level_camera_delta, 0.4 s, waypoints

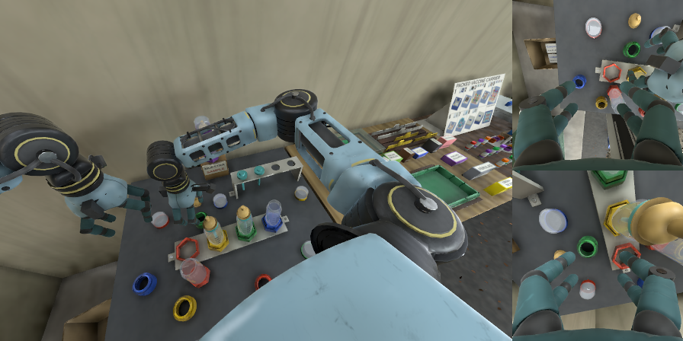R -197 486 255, 0 100 -1, 7 -1 -100, 60, tips 19 -38 131, 19 38 131, -19 38 131, -19 -38 131. L -291 368 174, -1 100 0, 90 0 43, 60, tips 19 38 131, 19 -38 131, -19 -38 131, -19 38 131. Base. Camera 625, 0 76 65, 100 0 0

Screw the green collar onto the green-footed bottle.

R493571525501469501501t500500500i500500500m500500500r500500500 L597560440499477499501t500500500i500500500m500500500r500500500 B500500500
